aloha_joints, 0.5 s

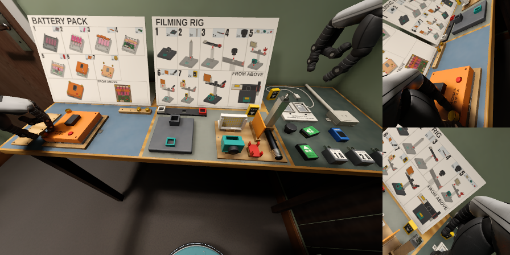R joints 135 75 -68 121 92 -101 46, 478 -332 217, 0 0 -100, 100 0 0, 16, tips 15 25 125, 15 69 126, 6 43 74. L joints 137 76 -111 93 121 -68 -46, 552 385 53, -1 1 -100, -54 84 2, 12, tips 15 -28 125, 15 -65 126, 7 -44 70. Torso joints 96. Base. Head -9 49. Camera 250 -12 341, 65 -10 -75, -16 -99 0
[2.393, 1.330, -1.938, 1.623, 2.120, -1.191, -0.795, 0.12, 0.015, -0.028, 0.125, 0.015, -0.065, 0.126, 0.007, -0.044, 0.070, 2.359, 1.301, -1.184, 2.117, 1.611, -1.754, 0.807, 0.17, 0.015, 0.025, 0.125, 0.015, 0.069, 0.126, 0.006, 0.043, 0.074, 0.096, 0.000, 0.000, 0.000, -0.156, 0.849]

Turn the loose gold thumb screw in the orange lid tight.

[2.447, 1.439, -1.930, 2.053, 1.326, -1.153, 0.657, 0.12, 0.016, -0.028, 0.125, 0.015, -0.065, 0.126, 0.006, -0.044, 0.074, 2.354, 1.303, -1.187, 2.119, 1.608, -1.750, 0.806, 0.17, 0.015, 0.024, 0.125, 0.015, 0.069, 0.126, 0.006, 0.044, 0.074, 0.098, 0.000, 0.000, 0.000, -0.157, 0.849]
